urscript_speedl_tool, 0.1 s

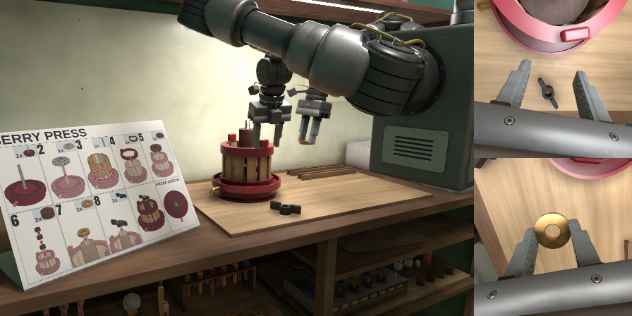R 221 173 1149, -18 98 -9, -47 0 88, 38. L 87 171 1053, -5 96 29, 95 -5 32, 52. Base. Camera 1169, 0 20 98, 100 -2 0

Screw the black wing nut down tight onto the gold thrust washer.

speedl(in_tool([0.209, 0.112, -0.080, 0.00, 0.00, 0.00]), a=5) # right
rq_move(189) # right
speedl(in_tool([-0.137, 0.012, 0.072, 0.19, -0.21, -0.63]), a=5) # left
rq_move(135) # left
set_base([0.000, 0.000, 0.00])
